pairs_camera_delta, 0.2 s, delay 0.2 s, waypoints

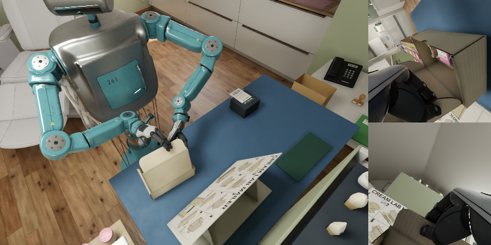R -61 93 801, 73 68 2, 22 -22 -95, 0, tips 15 43 123, 19 55 125, 5 53 125. L 2 132 892, 52 82 -25, 85 -50 14, 0, tips 17 -38 124, 21 -51 126, 5 -49 125. Base. Camera 898, -6 -63 -77

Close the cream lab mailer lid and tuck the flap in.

R: position x=-4 y=+3 z=+15 rotation rx=+0.5 ry=-0.7 rz=+0.6 thumb thumb_x=+2 thumb_y=+22 thumb_z=-10 index index_x=+1 index_y=-20 index_z=-9 middle middle_x=+0 middle_y=-12 middle_z=-6 | L: position x=+0 y=-1 z=-2 rotation rx=+0.1 ry=+0.0 rz=+0.0 thumb thumb_x=+1 thumb_y=-29 thumb_z=-14 index index_x=-2 index_y=+19 index_z=-10 middle middle_x=+0 middle_y=+8 middle_z=-4 | base forward=+0 left=+0 turn_left=+0.0
